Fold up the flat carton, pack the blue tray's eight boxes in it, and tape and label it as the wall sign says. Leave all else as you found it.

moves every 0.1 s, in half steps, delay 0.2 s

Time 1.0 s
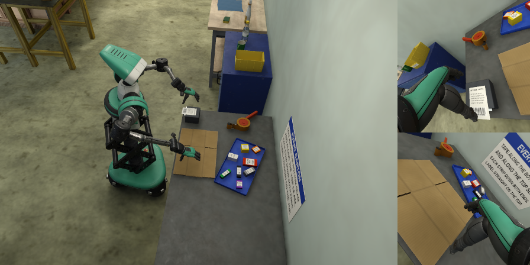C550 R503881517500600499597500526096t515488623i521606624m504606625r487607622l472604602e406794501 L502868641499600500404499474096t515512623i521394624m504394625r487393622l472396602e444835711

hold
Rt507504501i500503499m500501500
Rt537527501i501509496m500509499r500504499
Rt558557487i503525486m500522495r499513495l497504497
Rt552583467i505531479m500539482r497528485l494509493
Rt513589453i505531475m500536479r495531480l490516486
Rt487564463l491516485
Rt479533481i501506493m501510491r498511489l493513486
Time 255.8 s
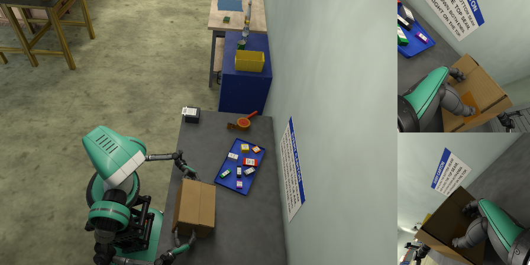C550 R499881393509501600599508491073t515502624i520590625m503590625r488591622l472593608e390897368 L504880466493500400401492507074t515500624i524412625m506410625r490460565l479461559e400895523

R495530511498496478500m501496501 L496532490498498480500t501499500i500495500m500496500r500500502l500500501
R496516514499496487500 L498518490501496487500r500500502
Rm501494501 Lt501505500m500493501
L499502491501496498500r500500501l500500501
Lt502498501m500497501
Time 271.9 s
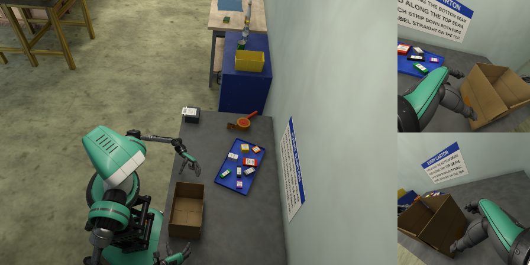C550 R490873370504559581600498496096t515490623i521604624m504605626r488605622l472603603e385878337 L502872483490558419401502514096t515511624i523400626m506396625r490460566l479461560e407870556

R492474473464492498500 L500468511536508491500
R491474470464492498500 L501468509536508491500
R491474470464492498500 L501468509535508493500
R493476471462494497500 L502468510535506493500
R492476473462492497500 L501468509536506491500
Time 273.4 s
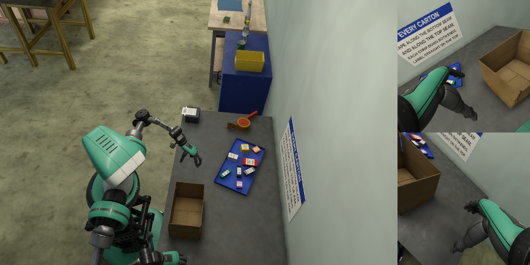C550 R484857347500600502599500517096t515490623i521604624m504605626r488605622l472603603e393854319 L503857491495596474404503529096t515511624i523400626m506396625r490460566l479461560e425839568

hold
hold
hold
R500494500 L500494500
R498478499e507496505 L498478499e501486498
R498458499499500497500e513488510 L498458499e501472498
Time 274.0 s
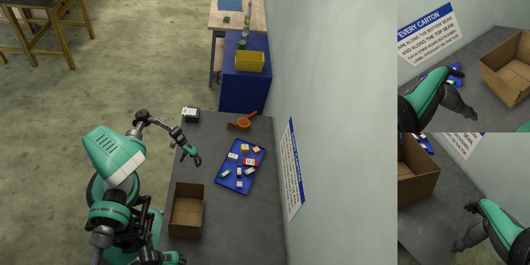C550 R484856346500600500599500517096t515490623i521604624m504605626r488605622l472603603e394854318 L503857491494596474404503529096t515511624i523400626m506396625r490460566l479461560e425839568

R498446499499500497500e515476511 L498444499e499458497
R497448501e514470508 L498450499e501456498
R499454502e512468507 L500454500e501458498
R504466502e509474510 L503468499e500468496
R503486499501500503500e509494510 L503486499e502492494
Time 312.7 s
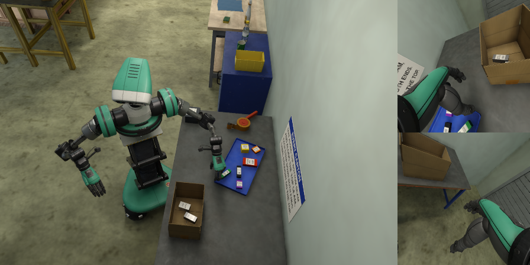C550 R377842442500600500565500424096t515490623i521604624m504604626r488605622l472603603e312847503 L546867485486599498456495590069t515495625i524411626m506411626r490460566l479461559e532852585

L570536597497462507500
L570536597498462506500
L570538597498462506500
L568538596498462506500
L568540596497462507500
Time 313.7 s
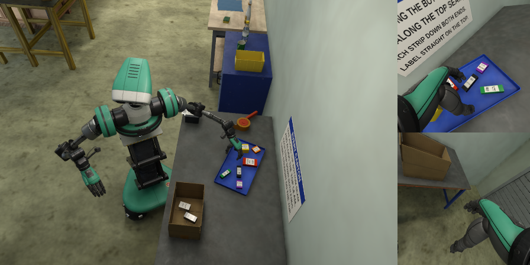C550 R377842442500600500565500424096t515490623i521604624m504604626r488605622l472603603e312847503 L581884532482596478410493544069t515495625i524411626m506411626r490460566l479461559e513862615

L566538595497462507500
L565538592497462507500
L562536589498462506500
L559534583496466505500
L545526564497474503500
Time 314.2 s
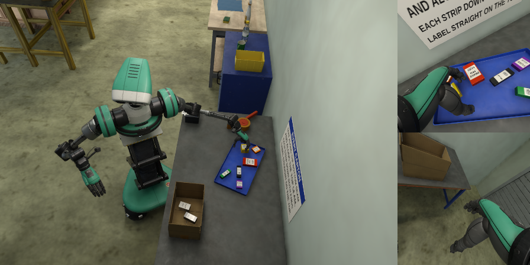C550 R377842442500600500565500424096t515490623i521604624m504604626r488605622l472603603e312847503 L598893556485594469401488512069t515495625i524411626m506411626r490460566l479461559e509864616

L529516540499482502500
L514506519
hold
L500500500
hold
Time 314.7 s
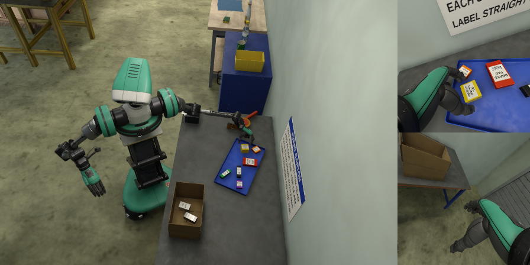C550 R377842442500600500565500424096t515490623i521604624m504604626r488605622l472603603e312847503 L605896566488593466401487499069t515495625i524411626m506411626r490460566l479461559e509864616

hold
hold
hold
L500502500
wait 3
L500506496
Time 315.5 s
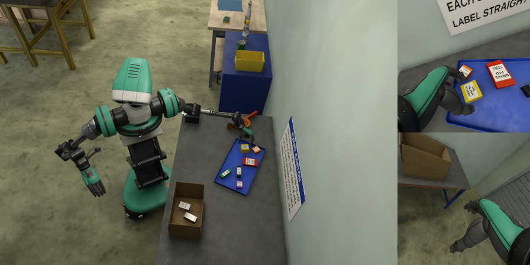C550 R377842442500600500565500424096t515490623i521604624m504604626r488605622l472603603e312847503 L605897565488593466401487499069t515495625i524411626m506411626r490460566l479461559e509864615

L500516494
L500528494e500500500
L500534494
L500534496500502500500
L499532497
L500524500500500500500
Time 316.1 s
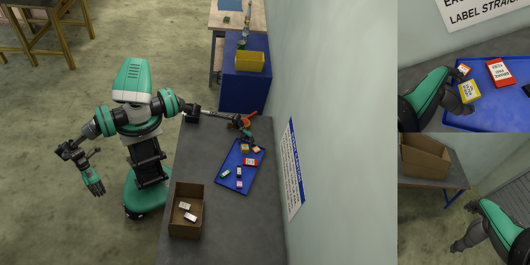C550 R377842442500600500565500424096t515490623i521604624m504604626r488605622l472603603e312847503 L605904564488593466401487499069t515495625i524411626m506411626r490460566l479461559e509865615

L500518500
hold
hold
hold
Lt500498500i500501500m500503500
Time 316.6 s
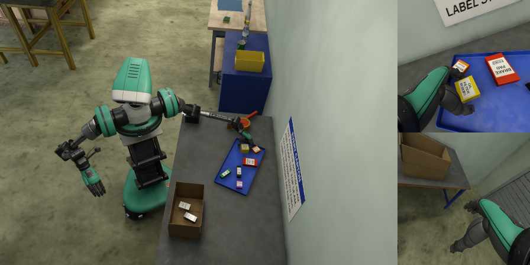C550 R377842442500600500565500424096t515490623i521604624m504604626r488605622l472603603e312847503 L605907564488593466401487499069t515495625i524411626m506411626r490460566l479461559e508866614

Lt500495500i500503500m500505500
hold
Lt500496500i500503500m500505500
Lt500496500i500503500m500505500
Lt500496500i500503500m500506500
Lt500496500i500503500m500506500
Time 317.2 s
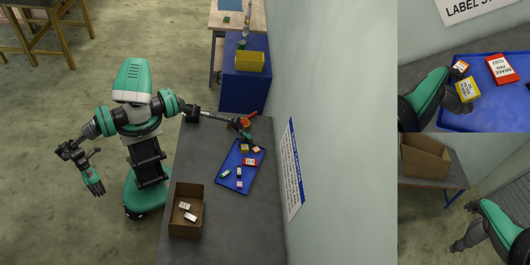C550 R377842442500600500565500424096t515490623i521604624m504604626r488605622l472603603e312847503 L605907564488593466401487499059t515490625i524415626m506417626r490460566l479461559e508866614

Lt500496500i500504500m500506500
Lt500501500i500504500m500501500
Li500504500m500500499
Li500505500
Li500505500
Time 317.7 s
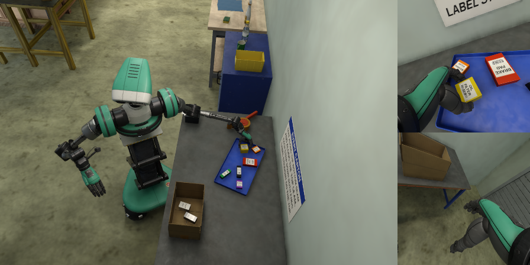C550 R377842442500600500565500424096t515490623i521604624m504604626r488605622l472603603e312847503 L605907564488593466401487499054t515489625i524420626m506421626r490460566l479461559e508866614

Li500501500
Lt501493499i500502499m500503499r500500499
Lt501487499i499504499m500506499r500500497l500500498
Lt501484499i499507499m500507499
Li499508499r500500497l501500497
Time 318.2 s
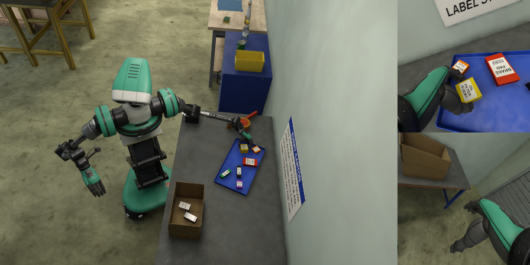C550 R377842442500600500565500424096t515490623i521604624m504604626r488605622l472603603e312847503 L605907564488593466401487499051t515488624i524422625m506422625r490460565l479461559e508866614

L502500501t500485499i500510499m500508499r500500497l501499497
Lm500508498r500500497
Lr500500497l500500498
Lt501484498i499508499r500500497l500500498
hold
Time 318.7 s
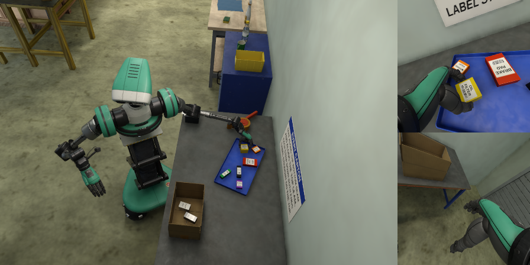C550 R377842442500600500565500424096t515490623i521604624m504604626r488605622l472603603e312847503 L605907564488593466401487499050t514488625i524424626m507423625r491460560l479460555e508866614

L500496500r500499497l500499498
L500486500
L500470500
L497450497r499499499l500499499
L492436488500502500500
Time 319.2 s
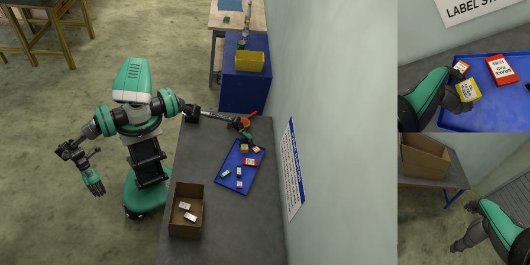C550 R377842442500600500565500424096t515490623i521604624m504604626r488605622l472603603e312847503 L605904564488593466401487499049t515488625i524423626m507423625r491459557l479459552e509865614

L478436469500506500500
L461444447500510500500t502484498r500499499l500499499
L446454427499512502500
L437460417499514502500
L433462411500516500500
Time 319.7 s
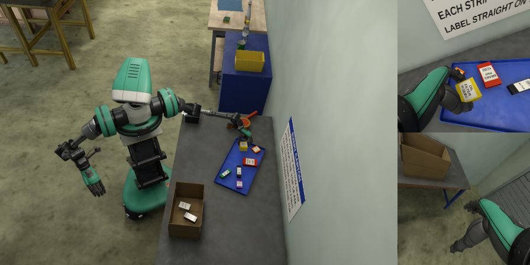C550 R377842442500600500565500424096t515490623i521604624m504604626r488605622l472603603e312847503 L596890552486593467401487506049t515488625i524423626m507423625r490458556l478458551e510864615

L431462411500516500500e510496491
L431462411500516500500
L433462411499516502500
L434462409497516501500
L434462409499516502500
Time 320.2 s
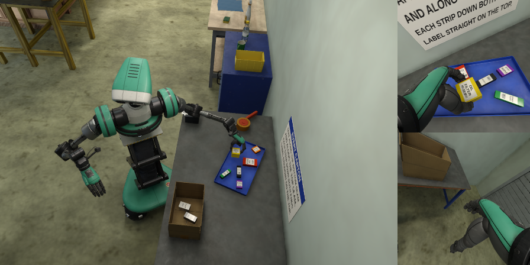C550 R377842442500600500565500424096t515490623i521604624m504604626r488605622l472603603e312847503 L578881529481593470403487519049t515488625i524423626m507423625r490458556l478458551e513864612

L432462409500516500500
L431462411500516500500e540482462
L431462411497516501500
L431462411497516501500
L432460409499516502500
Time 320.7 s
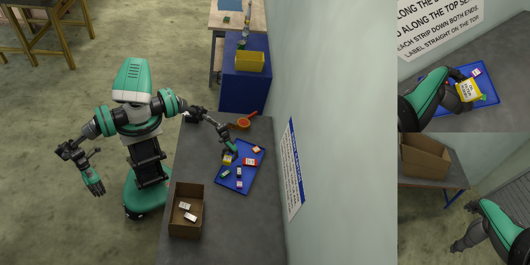C550 R377842442500600500565500424096t515490623i521604624m504604626r488605622l472603603e312847503 L562873509478593472406487531049t515488625i524423626m507423625r490458556l478458551e521860603

L432460409500516500500
L431462411500516500500
L431462411497516501500
L431462411497516501500
L429462410497516501500
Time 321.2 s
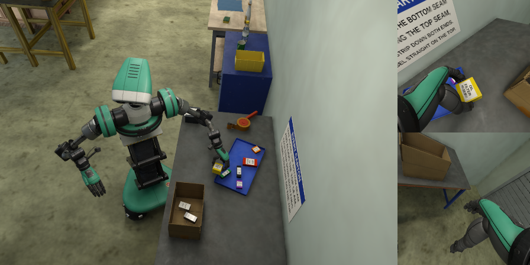C550 R377842442500600500565500424096t515490623i521604624m504604626r488605622l472603603e312847503 L545863486474593476411486543049t515488625i524423626m507423625r490458556l478458551e529857583

L429464410500516500500
L429468410500516500500
L428478409500516500500
L428488409498516499500
L426494406498516499500
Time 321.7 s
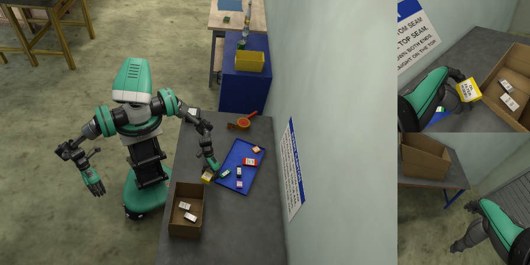C550 R377842442500600500565500424096t515490623i521604624m504604626r488605622l472603603e312847503 L526855461470593480419486556049t515488625i524423626m507423625r490458556l478458551e526854558

L426496406497516501500
L426498406499516502500
L428500409500516500500
L428502407498516499500
L428502409498516499500
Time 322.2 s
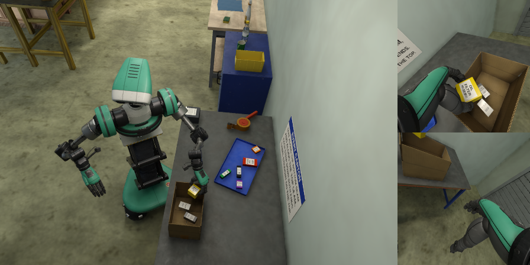C550 R377842442500600500565500424096t515490623i521604624m504604626r488605622l472603603e312847503 L507855437468593485428486567049t515488625i524423626m507423625r490458556l478458551e516849537

L429502410498516499500
L435500417498514499500
L450500438497510501500
L469500461497506501500
L488502482
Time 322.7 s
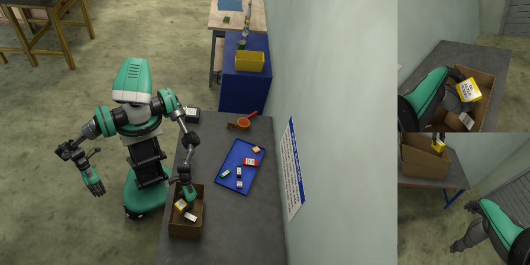C550 R377842442500600500565500424096t515490623i521604624m504604626r488605622l472603603e312847503 L493855418466594489436486575049t515488625i524423626m507423625r490458556l478458551e502840521

hold
hold
hold
hold
hold
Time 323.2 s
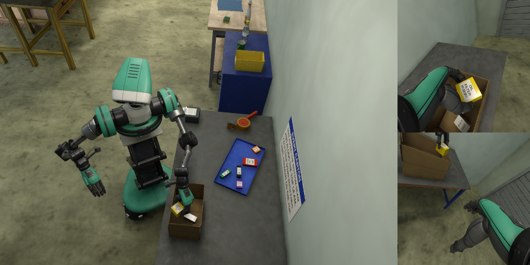C550 R377842442500600500565500424096t515490623i521604624m504604626r488605622l472603603e312847503 L491855416466593488437487576049t515488625i524423626m507423625r490458556l478458551e501839519

L497514501
L496532500500498500500
L496562500t500485498r500499500
L497586501500498500500e499534517
L499604502e499538519
L500606500
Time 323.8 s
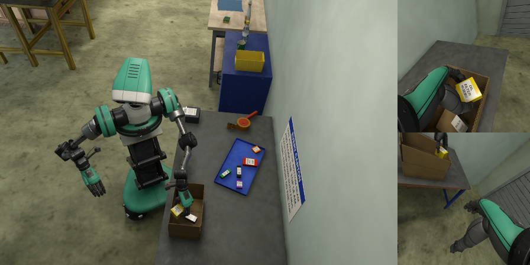C550 R377842442500600500565500424096t515490623i521604624m504604626r488605622l472603603e312847503 L490869416466593488436486575049t515488624i524423626m507423625r490457556l478458551e500844522

L500608500
L500606500
L499604502
L499600502
L502584501
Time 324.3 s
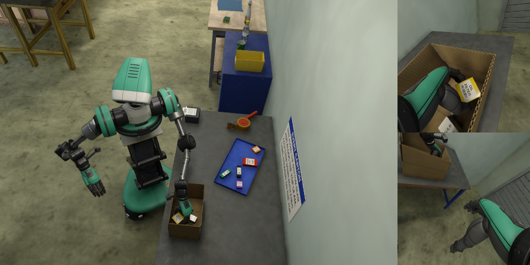C550 R377842442500600500565500424096t515490623i521604624m504604626r488605622l472603603e312847503 L490896416466593488436486575049t515488624i524423626m507423625r490457556l478458551e497852526

L500564500
L500536500
L500520500
hold
hold
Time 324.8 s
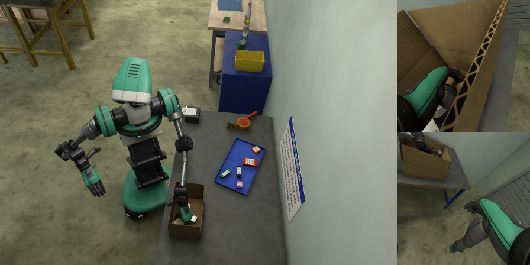C550 R377842442500600500565500424096t515490623i521604624m504604626r488605622l472603603e312847503 L490908416466593488436486575050t515488624i524424626m507423625r490457556l478458551e494855526

hold
hold
L500500500
hold
Lt502484498
hold
L500500500
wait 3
Lt501489499i499505499m499505499
Lt500497500i500501500m500501500
Lt500501500i500499500m500499500
Lt500501500i500499500m500499500
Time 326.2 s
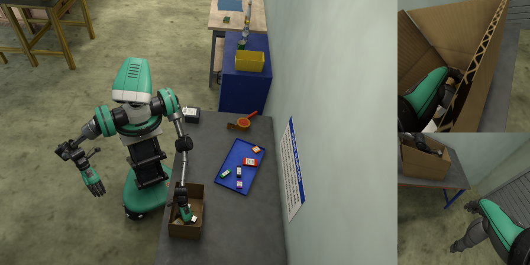C550 R377842442500600500565500424096t515490623i521604624m504604626r488605622l472603603e312847503 L490908416466593488436487575053t515490624i524422626m507422625r490457556l478458551e494855526

Lt500501500i500498500m500498500
Lt500502500i500497500m500497500
Lt500506500i500492500m500493500r500501502l500501501
Lt500505500m500493500l500502503
Lt500502500r500502506l501502506
Lt500498500r500501504l500501503
Ll500500502
Lr500500502l500500502
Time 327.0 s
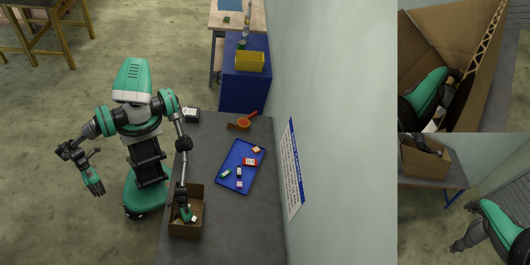C550 R377842442500600500565500424096t515490623i521604624m504604626r488605622l472603603e312847503 L490908416466593488436486575065t515495624i524414626m507414625r490459561l478460556e494855526

L500496500
L499490502r500500502
L501478503r500500502l500500502
L501454503
L500428500r500500502
L500406500l501501501
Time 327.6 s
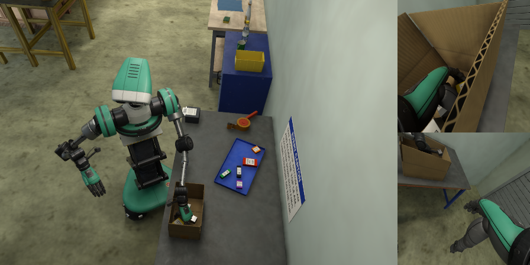C550 R377842442500600500565500424096t515490623i521604624m504604626r488605622l472603603e312847503 L490905416466593488436486575064t515493624i524414626m507414625r490459564l478460558e495855526

L500394500r500501501
L500386500
L500386500
L498388499
L498398499e510456480
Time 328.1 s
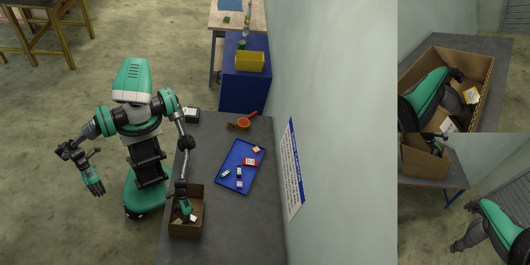C550 R377842442500600500565500424096t515490623i521604624m504604626r488605622l472603603e312847503 L490877416466593487435487575064t515493624i524414626m507414625r490460566l479461560e498849524

L499426502
L502454501
L500478500
hold
hold
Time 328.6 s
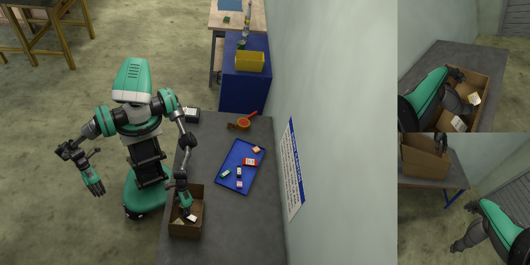C550 R377842442500600500565500424096t515490623i521604624m504604626r488605622l472603603e312847503 L490861416466593487436487575064t515493624i524414626m507414625r490460566l479461560e500841520

L501500503
L509496510t500494500i500506500m500506500
L520492524503500499500t500489500i500511500m500511500
L538488544503500497500t500496500i500502500m500502500
L554486564504502495500i500501500m500501500
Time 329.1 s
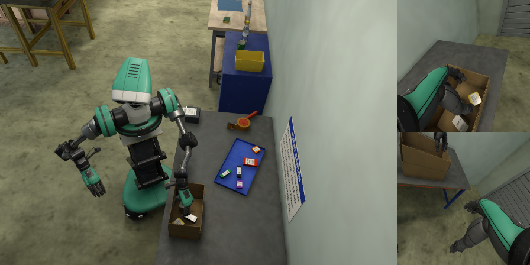C550 R377842442500600500565500424096t515490623i521604624m504604626r488605622l472603603e312847503 L492860418466593488435486575054t515488624i524419626m507419625r490460566l479461560e501842522

L567488578505502493500t500497500i500503500m500503500
L572490587508502492500t500496500m500505500
L574496587508502492500
L572498587508502492500t500497500
L572504587507502494500t501492499i499505499m500504499r500500498l500500498e552512567
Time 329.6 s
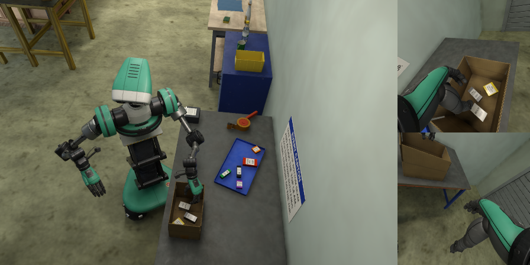C550 R377842442500600500565500424096t515490623i521604624m504604626r488605622l472603603e312847503 L508857437472596492436487575044t515483624i524424626m507424625r490460566l479461560e514848534

L572508587507502494500t500499500i500501500m500501500r499500500l500499500e551508571
L573518585508502492500i500499500r500500501l500500501
L570528581508502492500m500498501l500500501
L567542578507502494500
L563554576507502494500
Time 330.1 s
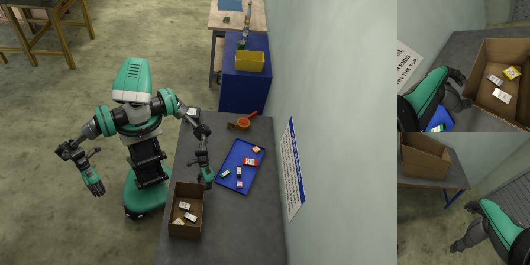C550 R377842442500600500565500424096t515490623i521604624m504604626r488605622l472603603e312847503 L527862461479598499436487576041t515481624i524425625m507425625r490460566l479461560e525852553

L561560573507500494500
L561562573507500494500
L561562573505502493500
L561564573505502493500
L559564570505502493500
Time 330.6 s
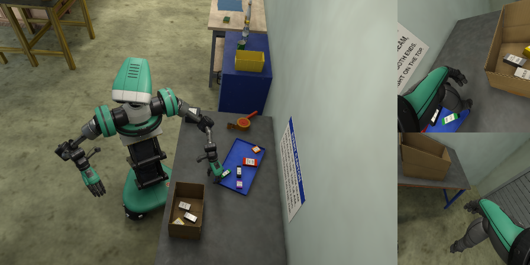C550 R377842442500600500565500424096t515490623i521604624m504604626r488605622l472603603e312847503 L543877480484599504436487576042t515482624i524425625m507425625r490460566l479461560e530854575

L561564571507500494500
L561562573507500494500
L561562573505500493500
L558560570505502493500
L552556563504502495500
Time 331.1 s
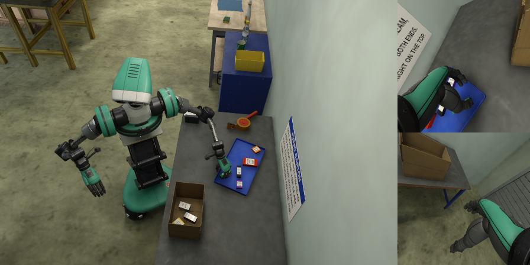C550 R377842442500600500565500424096t515490623i521604624m504604626r488605622l472603603e312847503 L557892497488599508436486576042t515482624i524425625m507425625r490460566l479461560e531851595

L540542549504500495500
L524526532
L511512515
hold
L500500500
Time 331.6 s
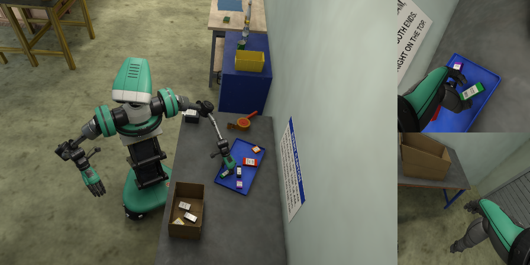C550 R377842442500600500565500424096t515490623i521604624m504604626r488605622l472603603e312847503 L565901508491599511436486576042t515482624i524425625m507425625r490460566l479461560e530848603

hold
L500502500
L499512502
L498524504
L498536504500502500500
L498540504
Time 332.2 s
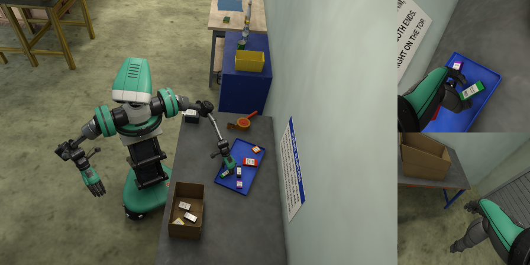C550 R377842442500600500565500424096t515490623i521604624m504604626r488605622l472603603e312847503 L565904508491599511436486576042t515482624i524425625m507425625r490460566l479461560e530849603

L499536502
L499526502
L500512500
hold
hold
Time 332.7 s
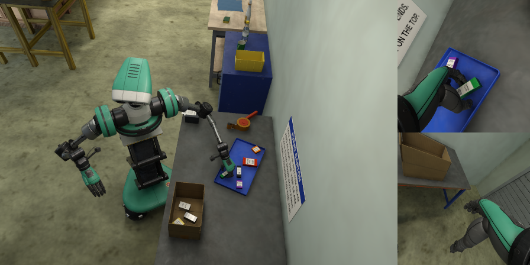C550 R377842442500600500565500424096t515490623i521604624m504604626r488605622l472603603e312847503 L565911509491599511437486576042t515482624i524425625m507425625r490460566l479461560e528852603

hold
Lt500494500i500505500m500505500
hold
Li500505500m500505500
Lt500495500i500505500m500505500
Lt500496500i500505500m500505500
Lt500496500i500505500m500506500
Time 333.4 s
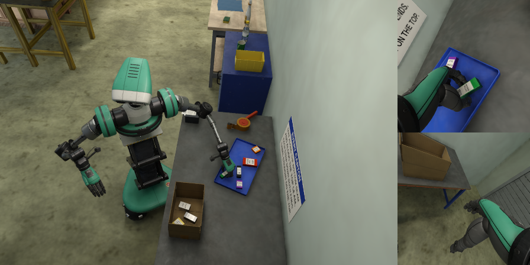C550 R377842442500600500565500424096t515490623i521604624m504604626r488605622l472603603e312847503 L565911508491599511437486576030t515476625i524430626m507430626r490460566l479461560e528852603

Lt500495500i500506500m500506500
Lt500500499i500506500m500501500
Lt500494498i500502499m500502498r500500499
Lt501488497i499503499m499504498r500500497l500500498
Lt502483496i499505498m499506497l501500497
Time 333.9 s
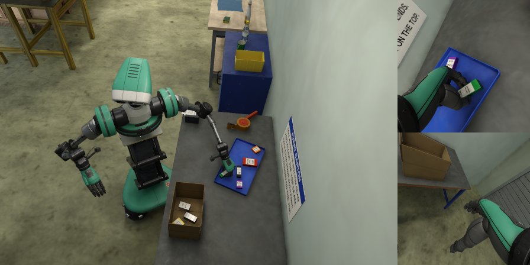C550 R377842442500600500565500424096t515490623i521604624m504604626r488605622l472603603e312847503 L565911508491599511437486576024t515474624i524436626m507435626r490460566l479461560e528852603

Lr500500497
Li499508497m500508497r500500497l501499497
Lr500500497
Lr500500497l500500498
Lt501486496r500500497l500500498
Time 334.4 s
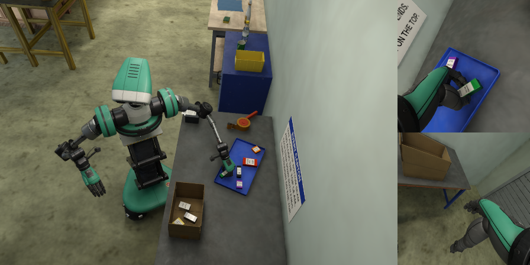C550 R377842442500600500565500424096t515490623i521604624m504604626r488605622l472603603e312847503 L565911509491599511437486576021t515472624i524435625m506435625r491460561l479460555e528852603

hold
Lr500499497l500499498
L500494500
L500482500e507486503
L495464496500502500500r499499499l500499498
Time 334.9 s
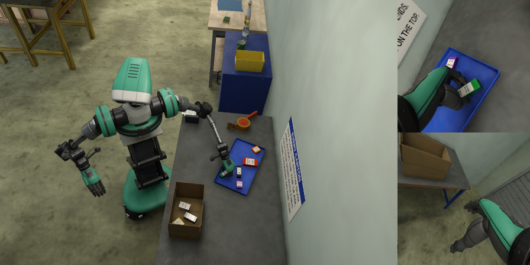C550 R377842442500600500565500424096t515490623i521604624m504604626r488605622l472603603e312847503 L565911508491599511437486576021t515472624i524435625m506435625r491459558l479460553e528852603

L488446488500504500500
L473432476500510500500
L456426460500518500500r500498499
L443428446500524500500
L435428438500528500500
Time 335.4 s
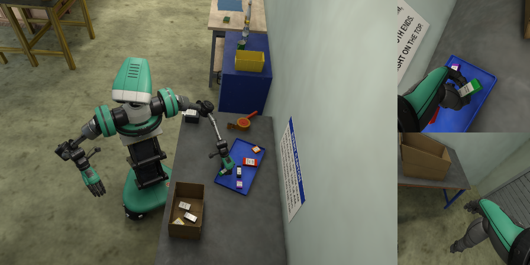C550 R377842442500600500565500424096t515490623i521604624m504604626r488605622l472603603e312847503 L560897504493599511442486581021t515472624i524435625m506435625r490458556l478459551e531848601

L431428437500528500500
L431428437500528500500
L431428437499528502500
L430428438501530503500
L430428438500530500500
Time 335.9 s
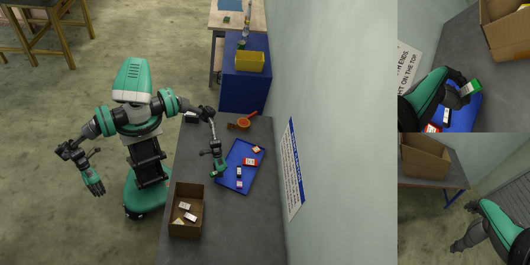C550 R377842442500600500565500424096t515490623i521604624m504604626r488605622l472603603e312847503 L543879488496599513463486592021t515472624i524435625m506435625r490457556l478459551e533849586

L431430437500528500500
L429434436499528502500
L426440434499530502500
L423452431500532500500
L420466427500534500500
